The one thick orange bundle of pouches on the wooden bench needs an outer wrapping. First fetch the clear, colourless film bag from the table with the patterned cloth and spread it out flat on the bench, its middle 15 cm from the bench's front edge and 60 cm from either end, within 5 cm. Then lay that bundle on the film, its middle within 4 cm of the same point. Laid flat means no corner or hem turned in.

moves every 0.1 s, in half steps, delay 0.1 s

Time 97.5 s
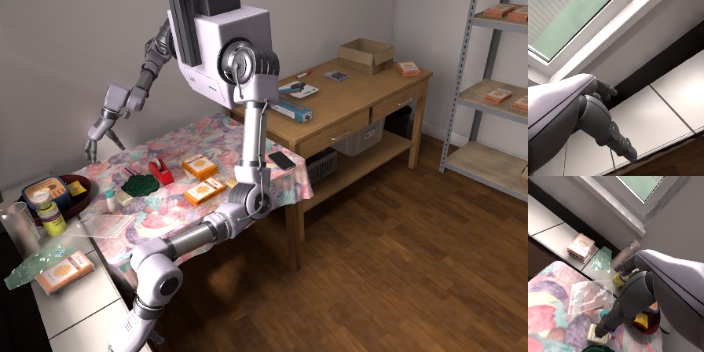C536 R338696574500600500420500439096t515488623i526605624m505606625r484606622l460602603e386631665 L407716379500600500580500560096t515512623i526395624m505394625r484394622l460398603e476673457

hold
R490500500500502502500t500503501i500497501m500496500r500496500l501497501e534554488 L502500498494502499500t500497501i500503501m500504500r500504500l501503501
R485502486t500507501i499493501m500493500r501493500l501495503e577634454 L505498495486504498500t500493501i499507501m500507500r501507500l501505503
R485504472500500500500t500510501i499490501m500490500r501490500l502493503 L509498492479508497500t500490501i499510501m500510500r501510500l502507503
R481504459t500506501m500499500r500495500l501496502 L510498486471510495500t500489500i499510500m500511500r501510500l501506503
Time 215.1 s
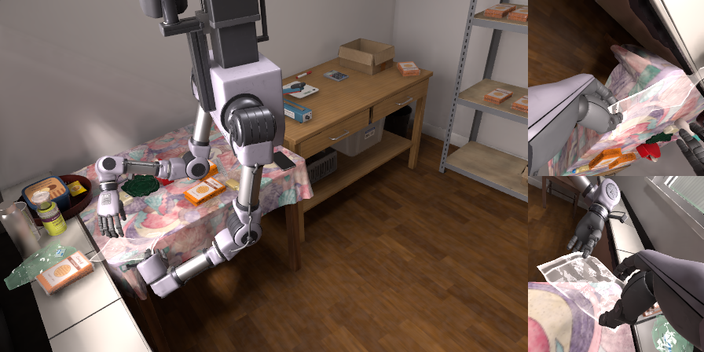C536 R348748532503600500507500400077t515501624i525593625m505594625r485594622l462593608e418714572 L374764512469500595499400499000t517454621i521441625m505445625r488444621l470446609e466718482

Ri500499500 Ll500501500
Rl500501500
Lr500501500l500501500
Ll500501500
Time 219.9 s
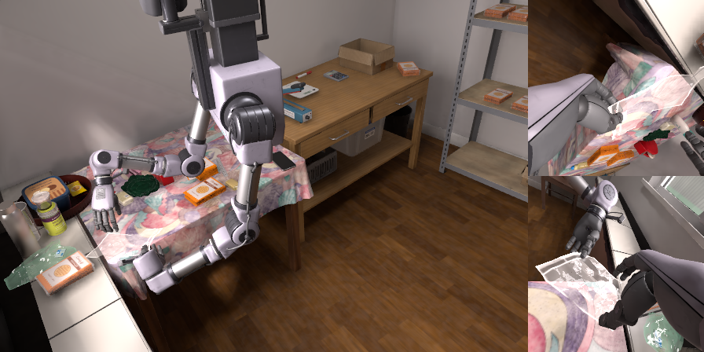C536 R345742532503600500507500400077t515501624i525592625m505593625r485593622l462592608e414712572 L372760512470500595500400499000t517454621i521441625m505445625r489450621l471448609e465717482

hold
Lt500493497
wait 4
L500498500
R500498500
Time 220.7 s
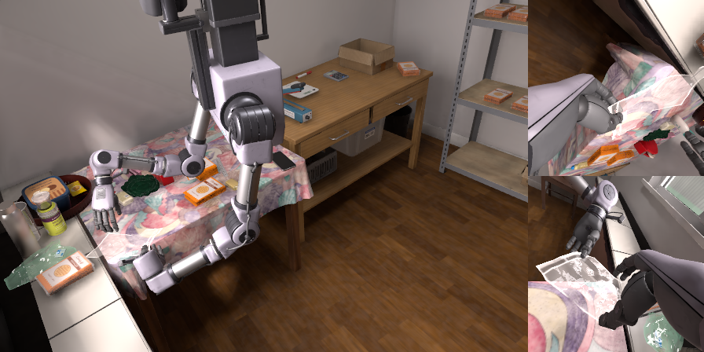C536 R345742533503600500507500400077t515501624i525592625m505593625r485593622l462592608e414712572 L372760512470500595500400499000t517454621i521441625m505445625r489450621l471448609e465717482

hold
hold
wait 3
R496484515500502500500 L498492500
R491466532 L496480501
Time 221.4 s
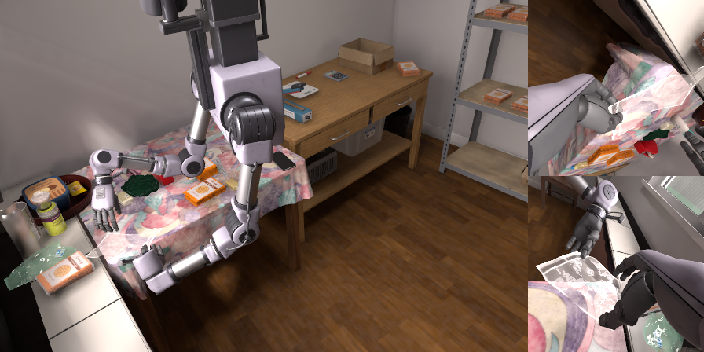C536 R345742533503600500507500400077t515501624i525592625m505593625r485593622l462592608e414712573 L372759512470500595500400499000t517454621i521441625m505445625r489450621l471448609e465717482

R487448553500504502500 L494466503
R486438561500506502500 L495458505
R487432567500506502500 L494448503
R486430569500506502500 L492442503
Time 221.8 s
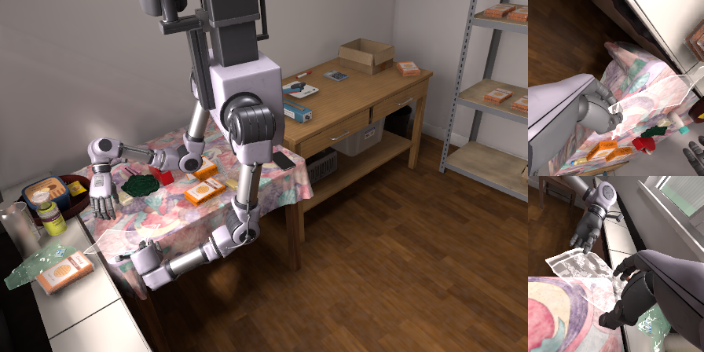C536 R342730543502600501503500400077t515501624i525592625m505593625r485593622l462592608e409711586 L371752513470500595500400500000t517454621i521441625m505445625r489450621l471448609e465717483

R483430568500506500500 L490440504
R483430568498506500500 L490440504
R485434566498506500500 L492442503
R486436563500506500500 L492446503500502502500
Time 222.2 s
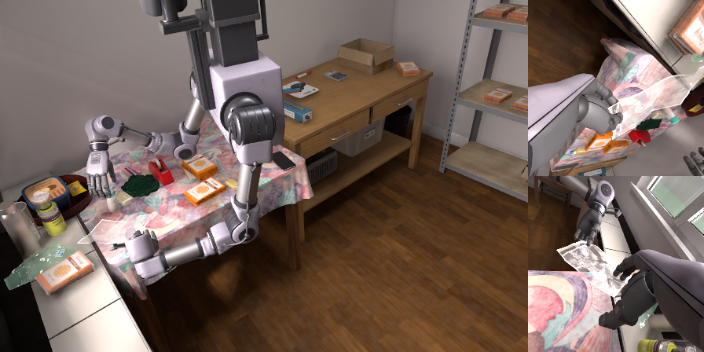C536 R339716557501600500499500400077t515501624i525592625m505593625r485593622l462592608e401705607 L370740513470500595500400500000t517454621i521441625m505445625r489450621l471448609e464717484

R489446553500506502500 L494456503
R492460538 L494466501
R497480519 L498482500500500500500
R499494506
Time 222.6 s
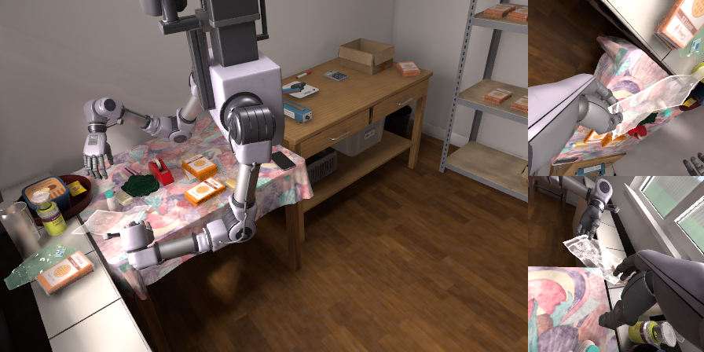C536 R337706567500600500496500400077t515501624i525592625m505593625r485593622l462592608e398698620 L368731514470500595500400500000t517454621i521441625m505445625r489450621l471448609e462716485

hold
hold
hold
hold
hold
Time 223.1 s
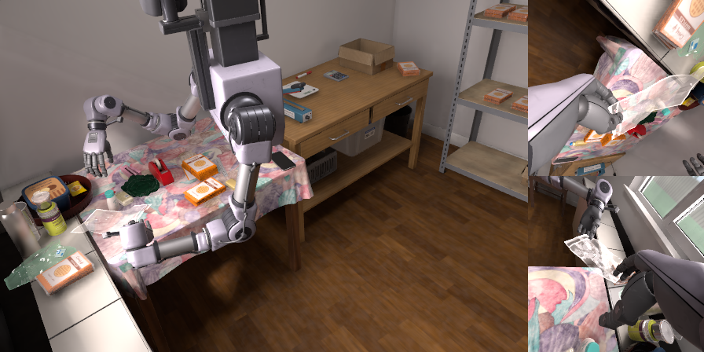C536 R337706567500600500496500400077t515501624i525592625m505593625r485593622l462592608e398698620 L368731514470500595500400500000t517454621i521441625m505445625r489450621l471448609e462716485

B499499499
B495498498
B490495495
B485493492
B479490490
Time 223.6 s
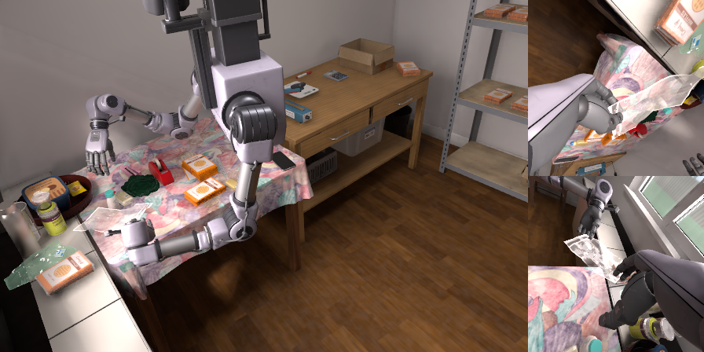C536 R340706572500600500494500400077t515501624i525592625m505593625r485593622l462592608e402698624 L371731518471500596500400500000t517454621i521441625m505445625r489450621l471448609e464716488

B474487487
B469484485
B464482482
B459480480
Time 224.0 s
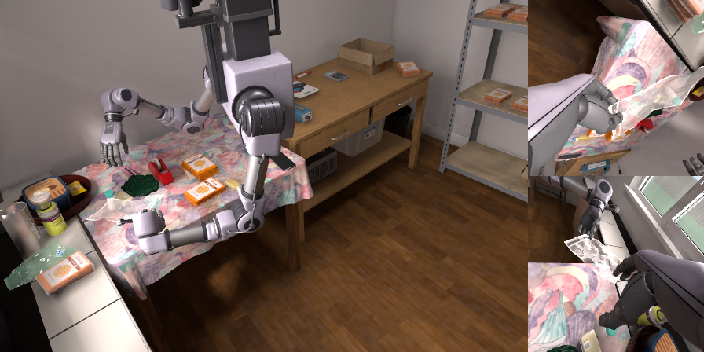C536 R351705587500600500490500400077t515501624i525592625m505593625r485593622l462592608e415698637 L379731532475500597500400500000t517454621i521441625m505445625r489450621l471448609e472716498

B455479478
B451477476
B447475473
B445474472
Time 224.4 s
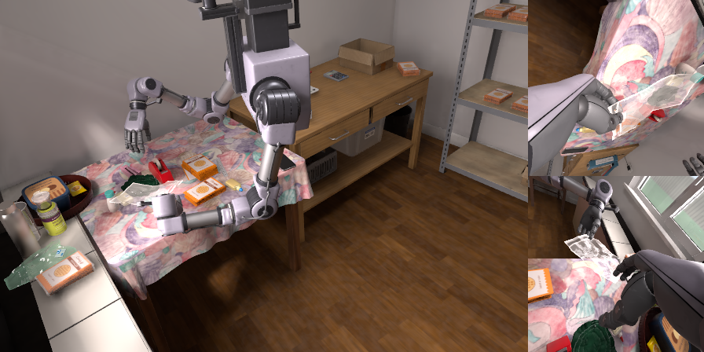C536 R370706611500600500483500401077t515501624i525592625m505593625r485593622l462592608e437698656 L395731554482500598500400500000t517454621i521441625m505445625r489450621l471448609e484716514

B440472470
L502500500 B436470469
B434469468
B433469467
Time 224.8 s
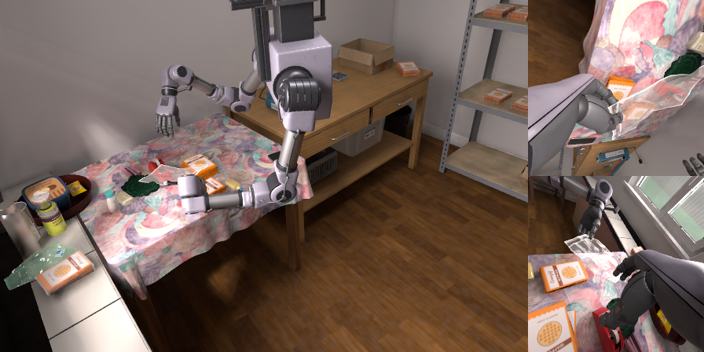C536 R397706640500600500475500403077t515501624i525592625m505593625r485593622l462592608e468698679 L417731581491500600500400500000t517454621i521441625m505445625r489450621l471448609e502716533

B433469466
B430468465
B429467464
B428467465
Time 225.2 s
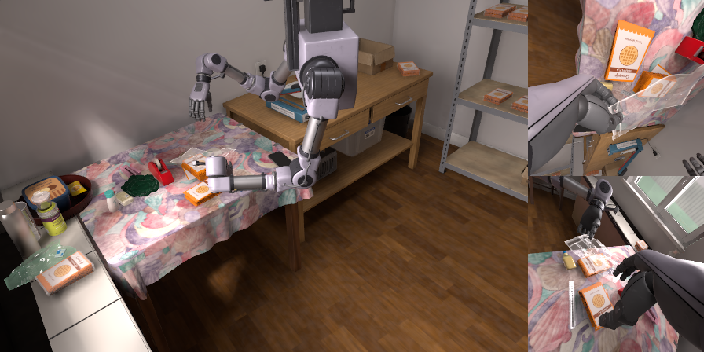C536 R430706668500600500465500406077t515501624i525592625m505593625r485593622l462592608e504698700 L444731607501500600500400500000t517454621i521441625m505445625r489450621l471448609e524716551

B428466465
B430467465
B430467465
B432468466
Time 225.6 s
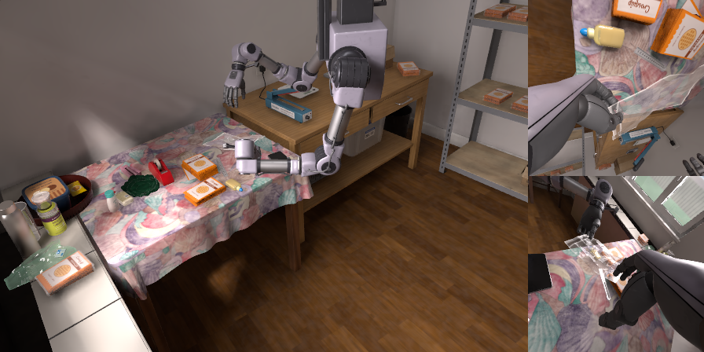C536 R466705694500600500456500410077t515501624i525592625m505593625r485593622l462592608e544698718 L474731632511500599500400500000t517454621i521441625m505445625r489450621l471448609e548716568

B433469467
B436470468
B439471470
B442473471
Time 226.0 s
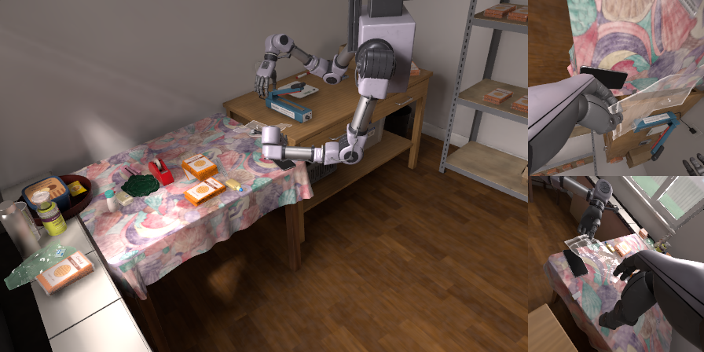C536 R502706715500600500448500415077t515501624i525592625m505593625r485593622l462592608e581698732 L504731652520500598500400500000t517454621i521441625m505445625r489450621l471448609e571716582

B444474472
B448476474
B453478477
B457479479
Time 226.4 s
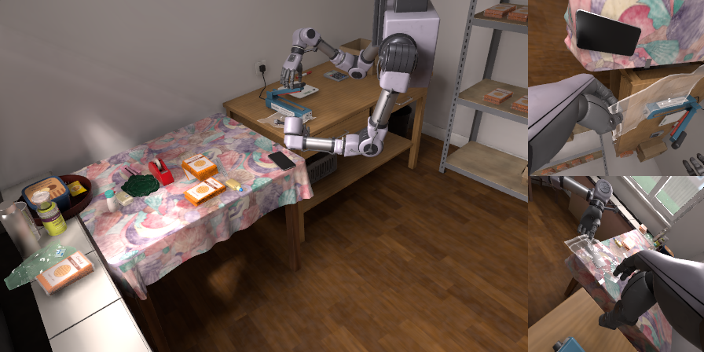C536 R532706729500600500442500419077t515501624i525592625m505593625r485593622l462592608e612698739 L529731666527500596500400500000t517454621i521441625m505445625r489450621l471448609e591716591

B462481481
B467484483
B472487486
B477489488
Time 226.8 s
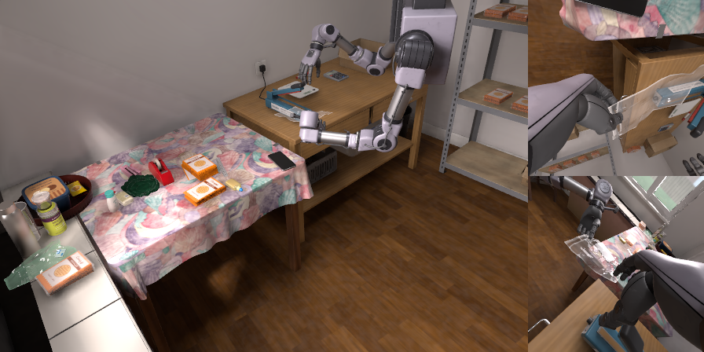C536 R552706737500600500438500422077t515501624i525592625m505593625r485593622l462592608e633698744 L546731675532500595500400500000t517454621i521441625m505445625r489450621l471448609e605716596

B482491491
B487493494
B492496497
B497497498
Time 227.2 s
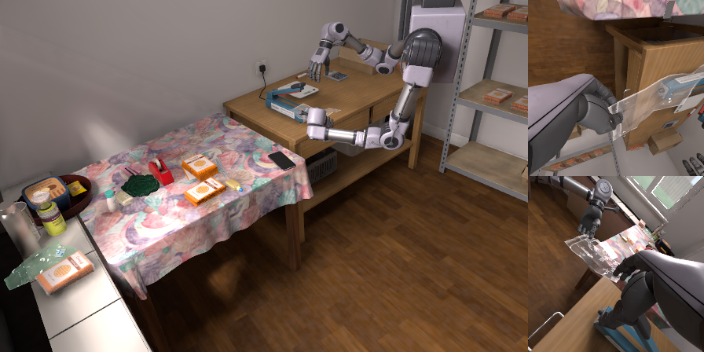C536 R561706740500600500436500423077t515501624i525592625m505593625r485593622l462592608e642698745 L554731678534500594500400500000t517454621i521441625m505445625r489450621l471448609e611716598

B498493496
B495485493
B491474488
B487465484
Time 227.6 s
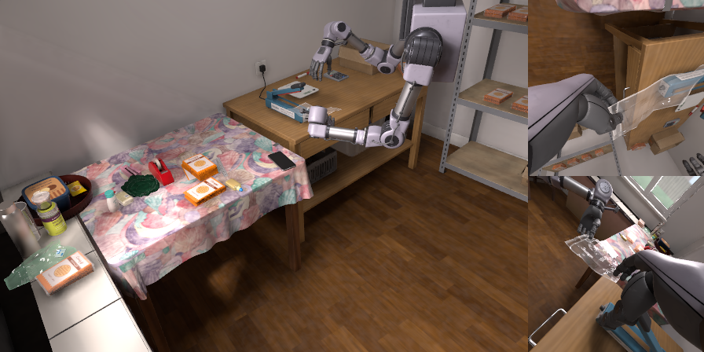C536 R564705744500600500435500424077t515501624i525592625m505593625r485593622l462592608e644698747 L556731682535500594500400500000t517454621i521441625m505445625r489450621l471448609e612716601

B484456480
B481449477
B479442474
B478439472
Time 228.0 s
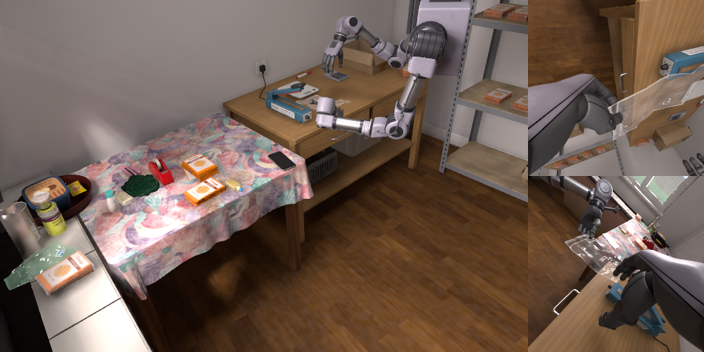C536 R586706768500600500430500428077t515501624i525592625m505593625r485593622l462592608e667698767 L574731707541500591500400500000t517454621i521441625m505445625r489450621l471448609e625716623

B476434470
B475433469
B475432469
B475432469
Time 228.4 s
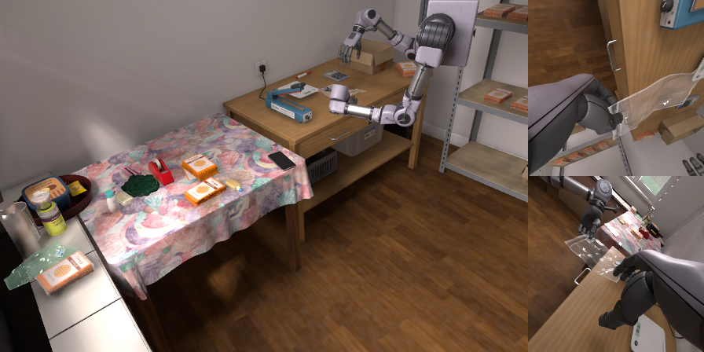C536 R617706797500600500424500435077t515501624i525592625m505593625r485593622l462592608e697698788 L599731737549500587500400500000t517454621i521441625m505445625r489450621l471448609e642716649

B476436471
B477439472
B480444475
B482449477
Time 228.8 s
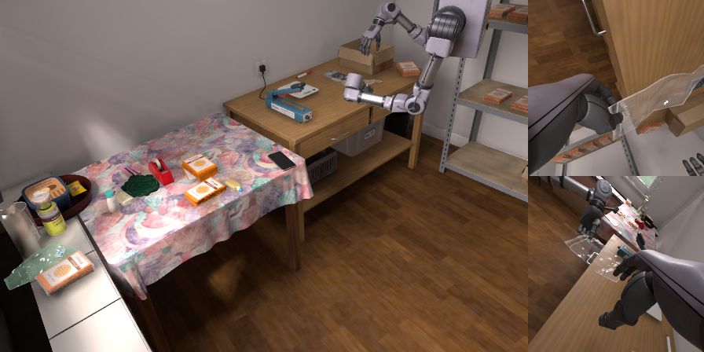C536 R647706820500600500419500441077t515501624i525592625m505593625r485593622l462592608e726698805 L624731762556500583500400500000t517454621i521441625m505445625r489450621l471448609e660716671

B485457480
B487466484
B490474488
B494483493
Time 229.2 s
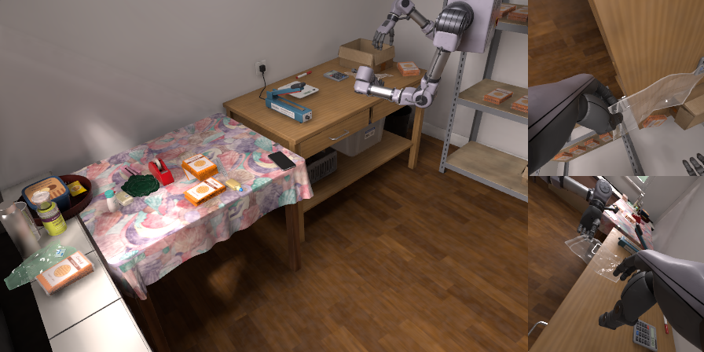C536 R666706833500600500416500445077t515501624i525592625m505593625r485593622l462592608e744698814 L641731776560500580500400500000t517454621i521441625m505445625r489450621l471448609e671716683

Lm500504498
hold
hold
hold
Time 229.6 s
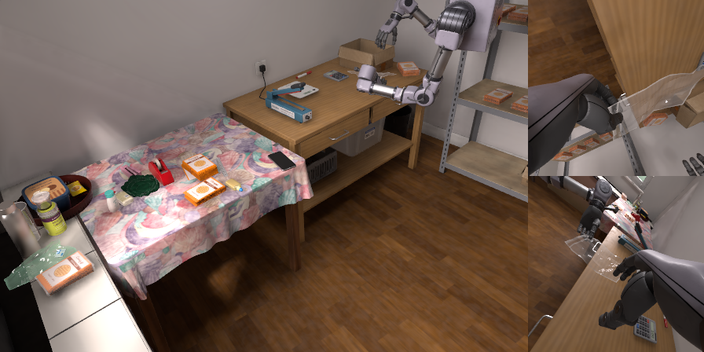C536 R667706834500600500416500446077t515501624i525592625m505593625r485593622l462592608e746698815 L642731777560500580500400500000t517454621i521441625m505446625r489450621l471448609e673716684

hold
hold
hold
R484512489500496500500m500499500l500499500 L492514512500490500500
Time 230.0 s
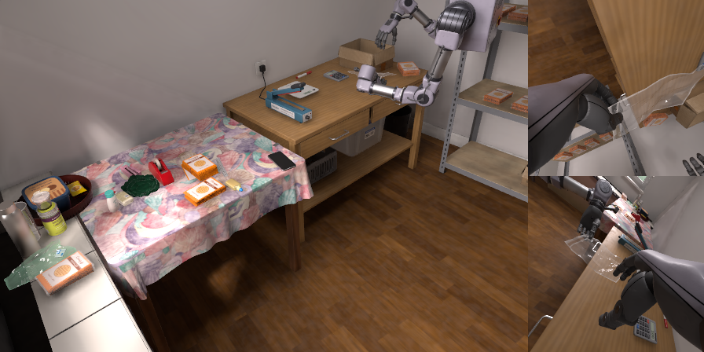C536 R667706834500600500416500446077t515501624i525592625m505593625r485593622l462592608e746698815 L642731777560500580500400500000t517454621i521441625m505446625r489450621l471448609e673716684

R467524475500494500500 L484530525500480500500
R448538458498490500500 L477546534500472500500
R437546450500488500500 L476556539500468500500
R428550445500486500500 L483566531500470500500
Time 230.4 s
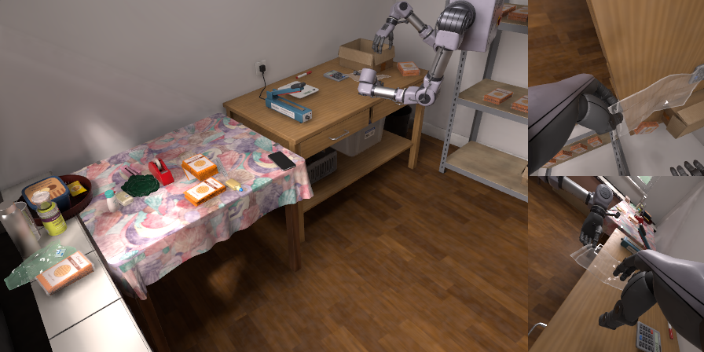C536 R658713827500600500420500440076t515501624i525592625m505593625r485593622l463588609e731705803 L637739784546499589500400499000t517454621i521441625m505446625r489450621l471448609e675716686

R425552444500484500500 L491572518498476500500
R427554443500484500500 L500576502498486500500
R427554443500486502500 L507572493
R428556445500486502500 L510570486500496500500
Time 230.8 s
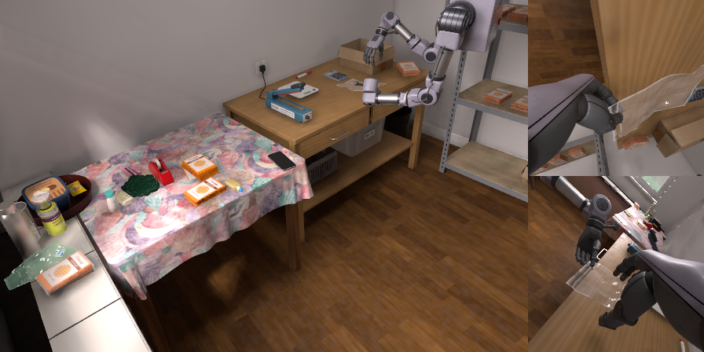C536 R643724816500600499427499432076t515501624i525592625m505593625r485593622l463588609e713707786 L636754786536500593500400500000t517454621i521441625m505446625r489450621l471448609e678716685

R432560447500486500500 L510566486
R439568454500488500500 L510560488
R451578462500490502500 L509552490
R470586477 L507546491
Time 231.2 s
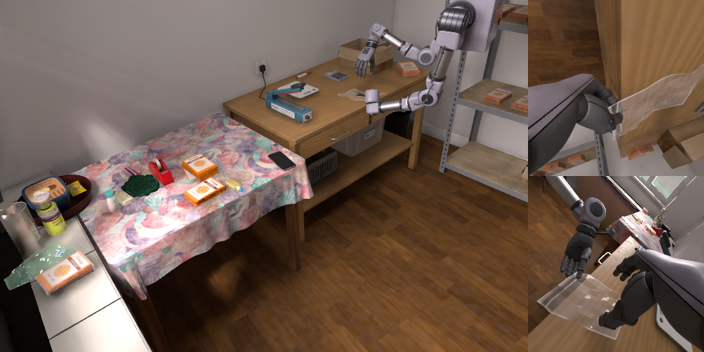C536 R630738806500600498433499426076t515501624i525592625m505593625r485593622l463588609e703705776 L638766784535499594500400499000t517454621i521441625m505446625r489450621l471448609e677717684

R486594488 L507540493
R495592497500500500500 L503522495
R500584500
R500574502
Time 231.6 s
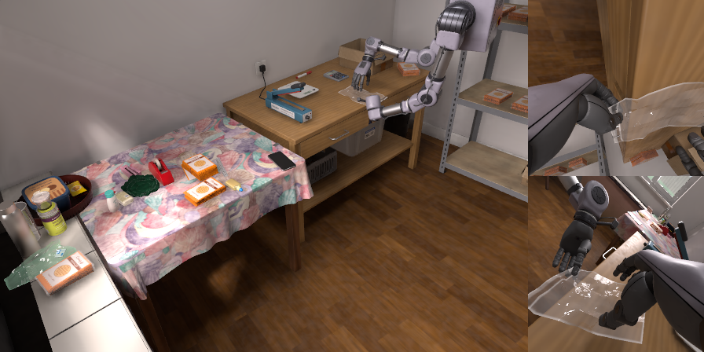C536 R628757804500600498434499425076t515501624i525592625m505593625r485593622l463588609e703705775 L639772783535500594500400500000t517454621i521441625m505446625r489450621l471448609e676717684

R500558502
R500544502
R500532500
R500524500
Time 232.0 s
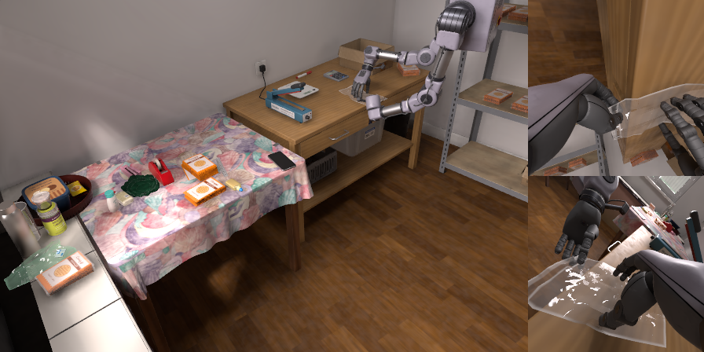C536 R628767804500600498434498425076t515501624i525592625m505593625r485593622l463588609e703705776 L639772783535500594500400500000t517454621i521441625m505446625r489450621l471448609e676717684

R500516500
R500508500
hold
hold
Rt500501500
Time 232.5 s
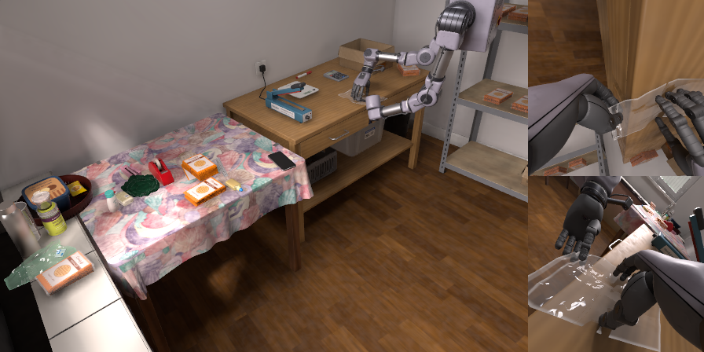C536 R628769804499600499434499425076t515501624i525592625m505592625r485593622l463588609e703705776 L639772783535500594500400500000t517454621i521441625m505446625r489450621l471448609e676717684

Lt500495498i499507498m500502499r500498500l500498500
Lt499506501i500499499m500495500r499491501l499494500
Lt498518503i501491501m500487501r498483501l497485500
Lt498522503i501488501m500487500r498481501l496483500
Li501489501m500489500r499488500
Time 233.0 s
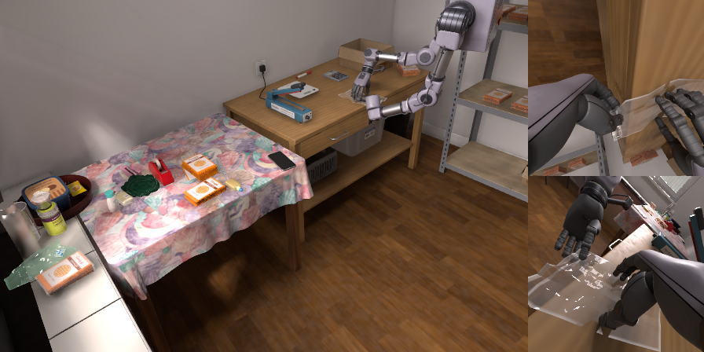C536 R628769804499600499434499425076t515501624i525592625m505592625r485593622l463588609e703705776 L639772783535500594500400500012t516464623i522437625m505438625r488438622l469438610e676717684

Rt500501501 Lm500494500r499494500
hold
hold
Rt500501500
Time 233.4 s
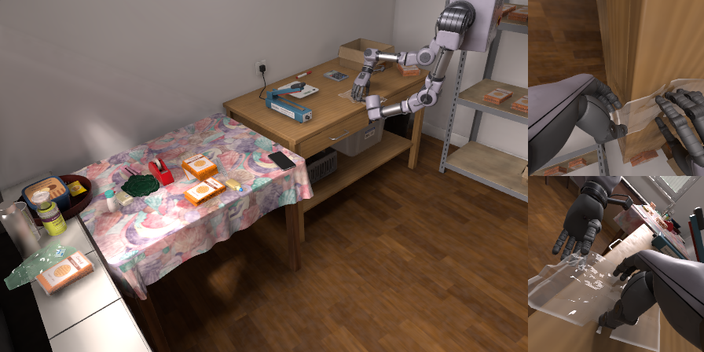C536 R628769804499600499434499425076t515501625i525592625m505592625r485593622l463588609e703705776 L639772783535500594500400500032t515477624i523429625m505430625r487430622l467429609e676717684

hold
Rt500502500i500497500m500499500r500497500l500502500
Rt500507500i500494500m500497500r501493500l500498500
Rt500509501i499493501m500496500r501493500
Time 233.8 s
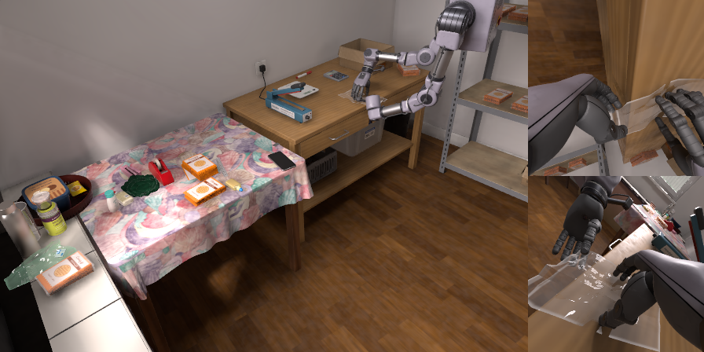C536 R628769804500600499434499425075t515501625i525591625m505592625r485591622l463589609e703705776 L639772783535500594500400500033t515477624i523429625m505429625r487429622l467429609e676717684

Rt500507500i500496500r501494500l501496500
Rt500504500i500498500m500497500r500496500l501497500 L500502500
Rt500501500r500497500
Rt500501500i500499500m500498500r500496500l501497500 L499500494
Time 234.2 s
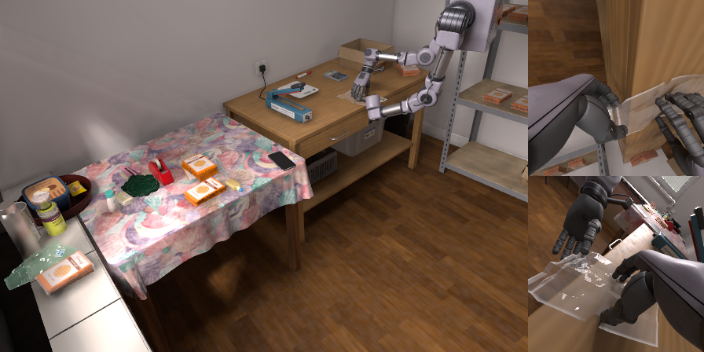C536 R628769804500600499434499425065t515507625i524585625m505588625r486584622l464584609e703705776 L639772783535500594500400500033t515477624i523429625m505429625r487429622l467429609e676717684

L495498485
L492500477
Rt500501500m500499500l500499500 L489500473
Rr500499500 L492500479
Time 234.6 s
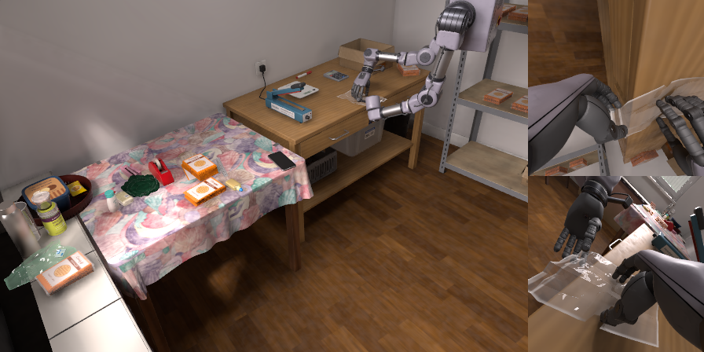C536 R628769804500600499434499425064t515506625i524585625m505587625r486581622l465581609e703705776 L638772780535500594500400500033t515477624i523429625m505429625r487429622l467429609e676717682

Rt501500500
hold
hold
R495502507500502500500i500501500m500501500r500501500l500501500 L493502481
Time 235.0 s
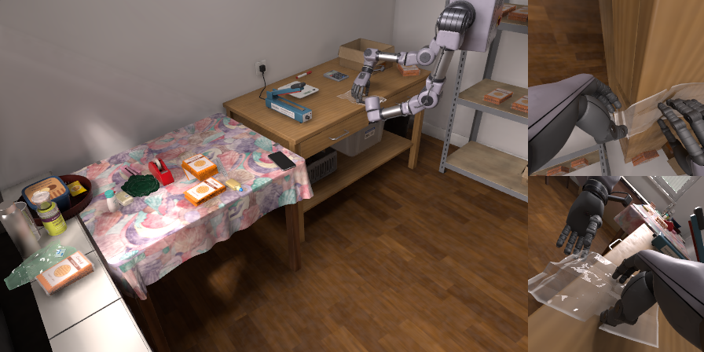C536 R628769804500600499434499425064t515506625i524585625m505586625r486580622l465580609e703705776 L637772778535500594500400500033t515477624i523429625m505429625r487429622l467429609e676717681

R489502516500504500500t500497500i500505500m500504500r499507500l499504500 L487500458
R480502528500510502500t500494500i501509500m500508500r499513500l498511499 L481494434
R473502533500512502500t499493500i501509500m500508500r499514500l497512498 L482486428
R471502542500514500500t499494500m500506500r499509500 L489476425
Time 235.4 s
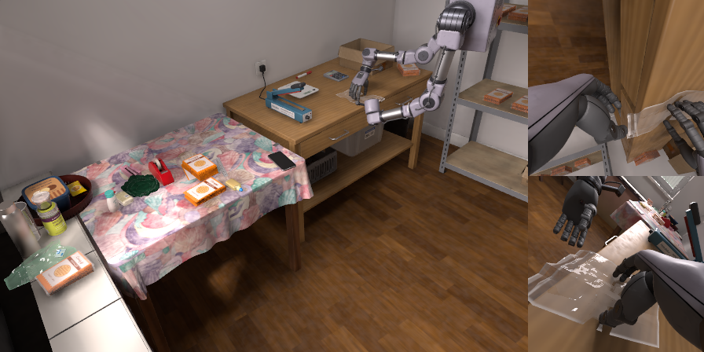C536 R625769809499600499430499429076t516501625i525593626m505592625r485592622l463591608e700702780 L634770767535500594500400500033t515477624i523429625m505429625r487429622l467429609e676718672

R469502542498514500500t499495500m500504500 L495464426
R471502542500514500500 L500458427
R472502537500514502500 L502456429
R475502533500512502500i500499500m500500501r500499500 L504456428
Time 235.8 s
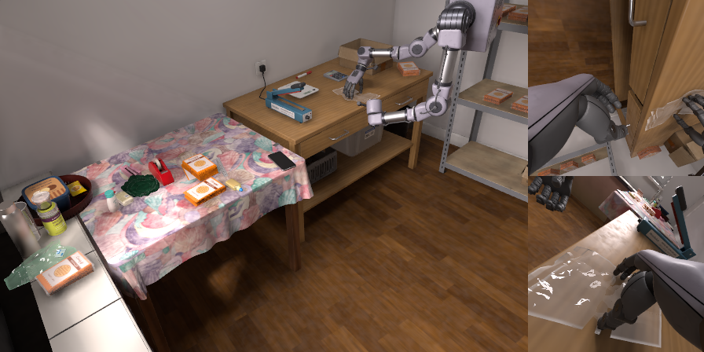C536 R619769816500600499424499435083t515497625i525595625m505595625r485595622l462594607e695696786 L633764753535500594500400500033t515477624i523429625m505429625r487429622l467429609e678718661

R484498523500508500500t500506500i500497500m500498500r500495500l501497501 L505456432
R492478512t500513501i500494501m500496500r501494500l501495502 L503464445
R496452503t501518501i499492501m500494500 L501474457
R502430502t500496499i500503500m500502500r500504500l499503499 L500486478
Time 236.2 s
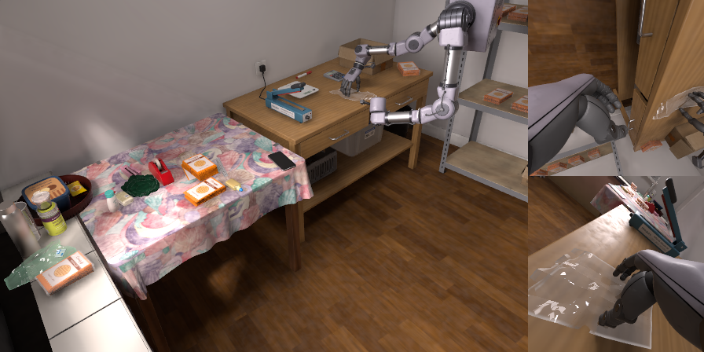C536 R616764821499600499421499439068t515507625i524589626m505592625r485590622l463590609e692692790 L634755740535500594500400500033t515477624i523429625m505429625r487429622l467429609e680715644

R514424508500502500500t500491499
R539438524500508500500m500504500
R564454542500514500500
R586478554500516500500
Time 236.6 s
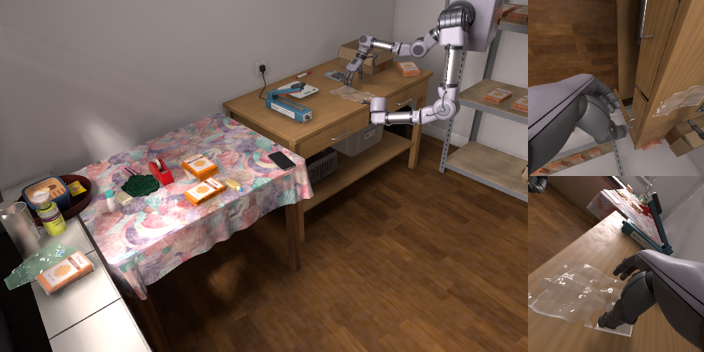C536 R623751825499600499418499443081t515499625i525595626m505595625r485595622l462594607e701700788 L634754739535500594500400500033t515477624i523429625m505429625r487429622l467429609e680715643

R595494559500518498500
R600502562500520498500
R600502562500520500500
R600502562500520500500
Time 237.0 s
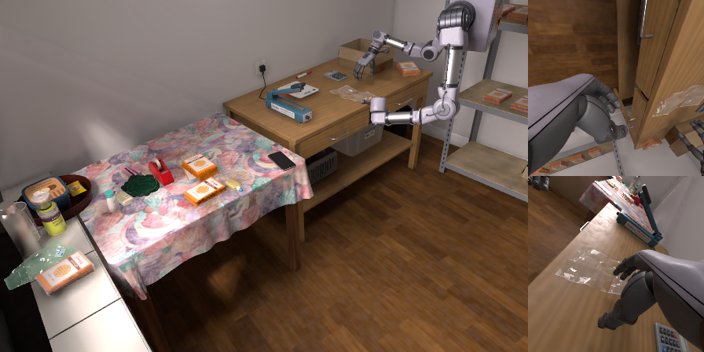C536 R640750836499600500411499454081t515499625i525595626m505595625r485595622l462594607e715705793 L634754739535500594500400500033t515477624i523429625m505429625r487429622l467429609e680715643

R598504560498518498500
R598504562498518498500
R598502562500520500500
R600502562500520500500
